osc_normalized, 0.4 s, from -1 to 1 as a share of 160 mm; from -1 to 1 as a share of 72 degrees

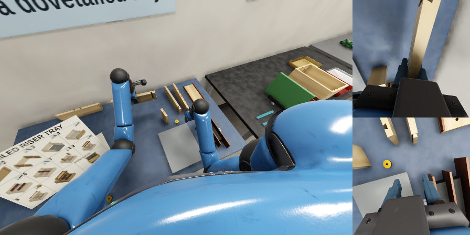R 446 -229 98, 31 -1 -95, 0 -100 1, 50. L 638 71 178, 25 -6 -97, 97 -4 25, 19. Base. Camera 97 -19 737, 51 -17 -84, -31 -95 0

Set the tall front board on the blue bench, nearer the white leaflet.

[0.000, 0.000, 0.000, 0.000, 0.000, 0.000, -0.07, 0.000, 0.000, 0.000, 0.000, 0.000, 0.000, 1.00, -0.015, 0.103, 0.070]
